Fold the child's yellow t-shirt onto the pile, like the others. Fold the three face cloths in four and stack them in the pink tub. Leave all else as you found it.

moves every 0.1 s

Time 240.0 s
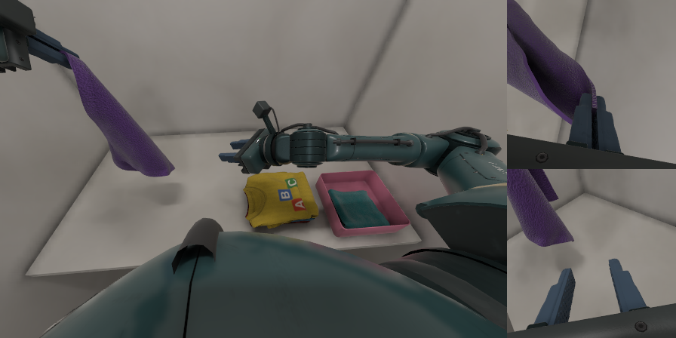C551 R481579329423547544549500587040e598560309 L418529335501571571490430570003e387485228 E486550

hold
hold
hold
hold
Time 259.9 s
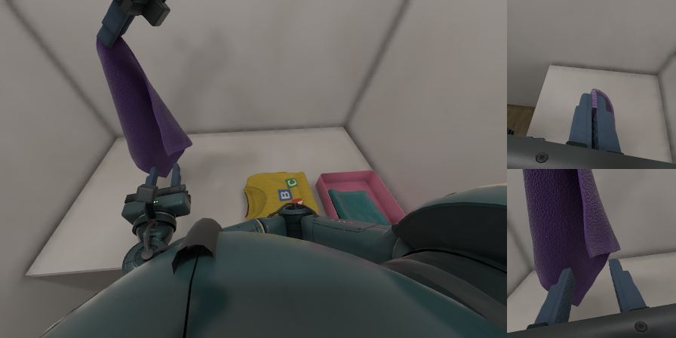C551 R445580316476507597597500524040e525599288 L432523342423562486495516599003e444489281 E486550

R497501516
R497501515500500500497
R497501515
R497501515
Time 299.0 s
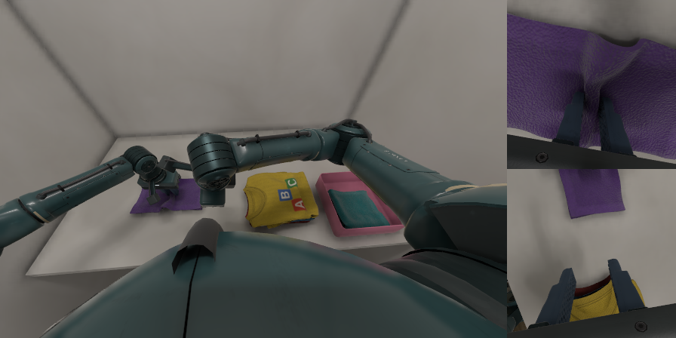C551 R473597311479591536494463593038e550565322 L423638333499599514400500495019e385569263 E486550

hold
L499503499500500500491
L499503499500500500491
L498503499500500500494
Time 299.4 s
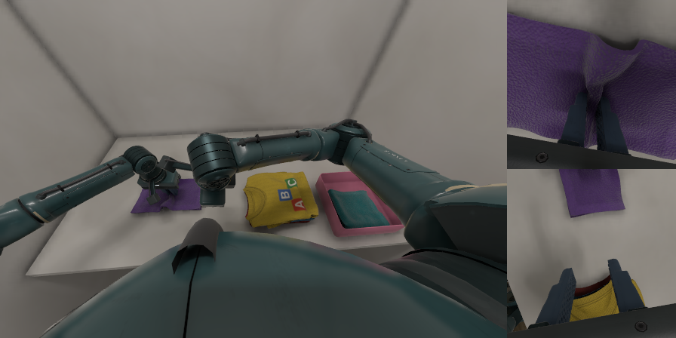C551 R473597311479591536494463593038e550565322 L423638333499599514400500495012e385569263 E486550

L498503499499500500494
L499503499499500500494
L499504500500500500495
L499504500500500500495
L499504499500500500495
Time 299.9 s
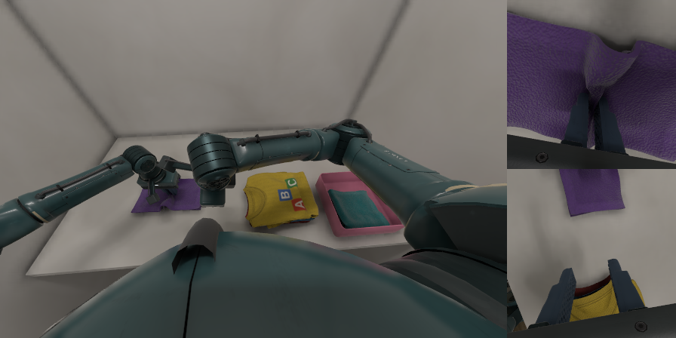C551 R473597311479591536494462593038e550565322 L423638333500599514400500495009e385569263 E486550

hold
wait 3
L499499499
L499494499
L499490500
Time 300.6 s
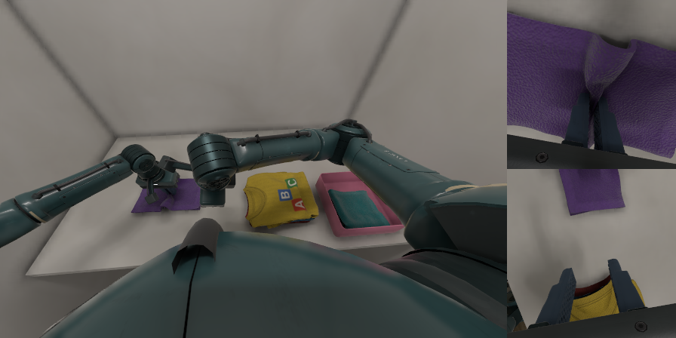C551 R473597311479591536494463593038e550565322 L423636333500599514400500496008e385568262 E486550

L500486500
L500482500
L500481500
L500478500
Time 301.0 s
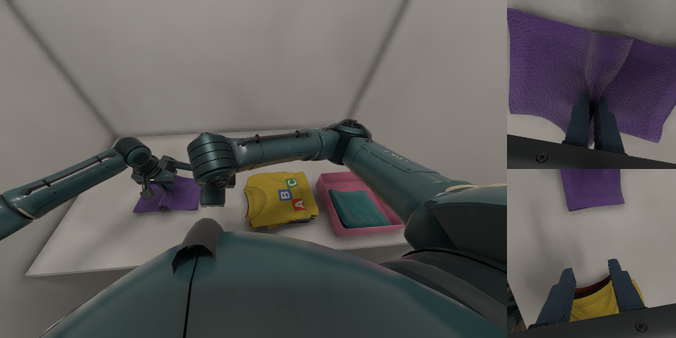C551 R473597311479591536494463593038e550565322 L423630333500599514400500496008e383566262 E486550

L500475501
L500472501e496485503
L500470501
L500468501
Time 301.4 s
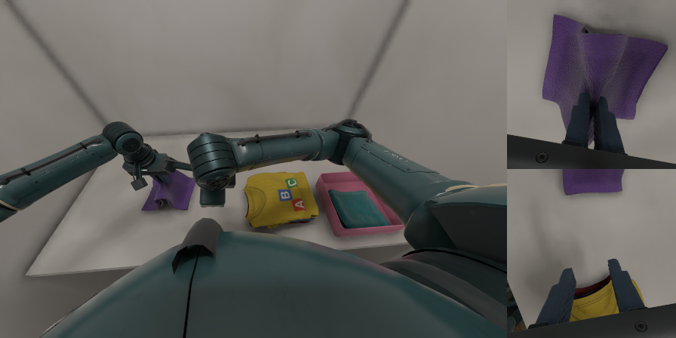C551 R473597311479591536494463593038e550565322 L423618333500599514400501496008e382560263 E486550

L500469500
L499473501
L499477502499501501500
L501481503500508502500
